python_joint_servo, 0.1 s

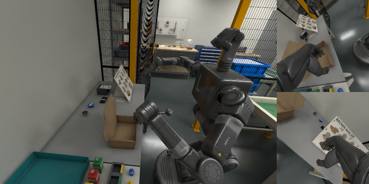R joints 48 84 -46 118 72 -59 26, 428 -370 1022, 1 1 -100, 98 18 1, 50, tips 15 14 124, 21 79 126, 4 79 125, -13 79 122, -28 82 109. L joints 44 42 -21 103 87 -98 -39, 428 219 1023, 0 0 -100, -17 98 0, 50, tips 15 -14 124, 21 -79 125, 4 -79 125, -13 -80 122, -28 -82 109. Torso joints 342. Base. Camera 451 715 1523, 3 -87 -49, -100 -6 5
right.servo_j([0.838, 1.463, -0.796, 2.054, 1.259, -1.031, 0.446])
right.gripper.move(0.050)
right.move_thumb(0.015, 0.014, 0.124)
right.move_index(0.021, 0.079, 0.126)
right.move_middle(0.004, 0.079, 0.125)
right.move_ring(-0.013, 0.079, 0.122)
right.move_little(-0.028, 0.082, 0.109)
left.servo_j([0.764, 0.739, -0.371, 1.802, 1.514, -1.707, -0.685])
left.gripper.move(0.050)
left.move_thumb(0.015, -0.014, 0.124)
left.move_index(0.021, -0.079, 0.125)
left.move_middle(0.004, -0.079, 0.125)
left.move_ring(-0.013, -0.080, 0.122)
left.move_little(-0.028, -0.082, 0.109)
torso.move(0.342)
base.move(0.000, 0.000, 0.000)

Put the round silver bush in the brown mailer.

right.servo_j([0.839, 1.461, -0.796, 2.053, 1.259, -1.032, 0.445])
right.move_thumb(0.015, 0.013, 0.124)
right.move_index(0.021, 0.078, 0.126)
left.servo_j([0.764, 0.739, -0.371, 1.801, 1.514, -1.707, -0.685])
left.move_little(-0.027, -0.082, 0.109)
base.move(0.001, 0.000, 0.002)
